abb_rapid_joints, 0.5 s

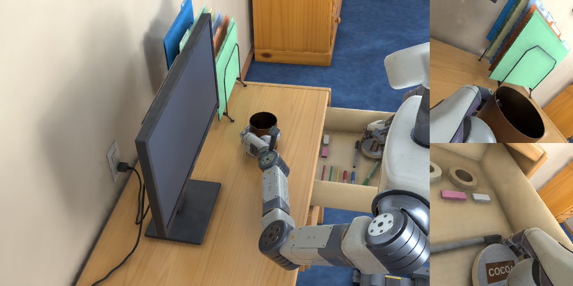R joints -41 23 41 100 37 -43 9, 225 -603 20, 1 1 -100, 78 -63 0, 91, tips 15 -6 125, 21 100 126, 4 99 125, -12 94 122, -27 93 108. L joints 49 -11 -80 60 -14 -18 142, 545 -344 225, -3 -95 -31, -100 3 0, 80, tips 15 1 124, 21 -94 125, 4 -95 125, -12 -95 121, -28 -92 108. Torso joints 602. Base. Camera 53 978 1429, 34 -67 -66, -92 -39 -8
T_ROB_R: MoveAbsJ [-40.9,22.6,41.4,99.7,36.6,-43.0,8.7], vmax, fine, tool0;
T_ROB_R: g_MoveTo 90.6;
T_ROB_R: Set_thumb [14.8,-6.0,124.8];
T_ROB_R: Set_index [20.8,100.2,125.9];
T_ROB_R: Set_middle [3.7,99.1,125.4];
T_ROB_R: Set_ring [-12.5,94.5,121.8];
T_ROB_R: Set_little [-27.2,93.4,107.6];
T_ROB_L: MoveAbsJ [49.3,-10.9,-80.1,60.2,-13.8,-18.2,142.2], vmax, fine, tool0;
T_ROB_L: g_MoveTo 80.2;
T_ROB_L: Set_thumb [15.0,0.6,124.2];
T_ROB_L: Set_index [20.8,-94.2,125.2];
T_ROB_L: Set_middle [4.1,-95.1,125.1];
T_ROB_L: Set_ring [-12.4,-95.3,121.2];
T_ROB_L: Set_little [-27.8,-91.9,108.3];
Set_torso [602.3];
Set_base [0.0,0.0,0.0];

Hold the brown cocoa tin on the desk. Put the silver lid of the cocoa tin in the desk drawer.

T_ROB_R: MoveAbsJ [-40.2,22.6,40.7,98.0,36.6,-41.9,8.2], vmax, fine, tool0;
T_ROB_R: g_MoveTo 76.0;
T_ROB_R: Set_thumb [14.8,36.0,125.8];
T_ROB_R: Set_index [20.0,77.0,128.7];
T_ROB_R: Set_middle [4.0,82.0,125.2];
T_ROB_R: Set_ring [-12.4,89.1,122.5];
T_ROB_R: Set_little [-27.7,95.2,106.5];
T_ROB_L: MoveAbsJ [49.3,-11.1,-80.0,59.8,-13.9,-18.0,142.2], vmax, fine, tool0;
T_ROB_L: g_MoveTo 65.5;
T_ROB_L: Set_thumb [14.8,-46.4,117.2];
T_ROB_L: Set_index [19.9,-71.6,125.5];
T_ROB_L: Set_middle [4.6,-80.4,124.1];
T_ROB_L: Set_ring [-12.5,-87.6,122.4];
T_ROB_L: Set_little [-27.9,-90.8,108.9];
Set_base [0.0,0.2,0.0];
